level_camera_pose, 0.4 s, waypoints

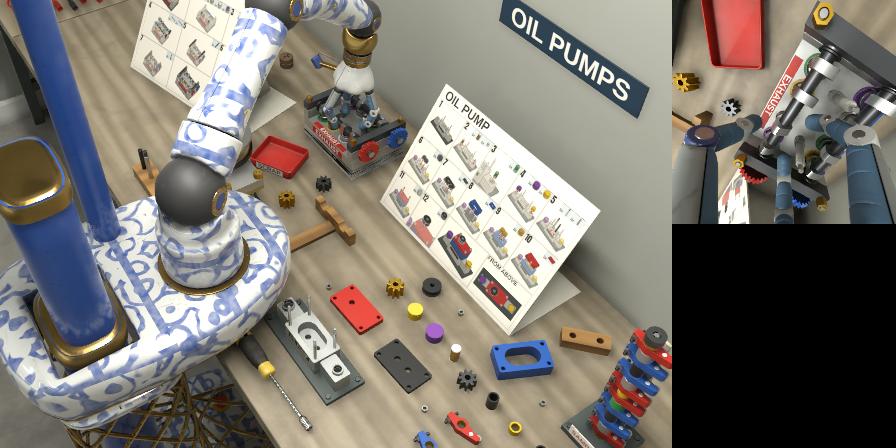R 33 1126 1324, -10 99 -7, 82 13 56, 56, tips 0 -36 146, 31 18 147, -31 18 146. Base. Camera 1236, 0 74 67, 100 -1 0
R508781581490599493582513556056t500500500i500500500m500500500 B500500500

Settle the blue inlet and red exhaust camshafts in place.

R508788581490599494582512556057m499500500
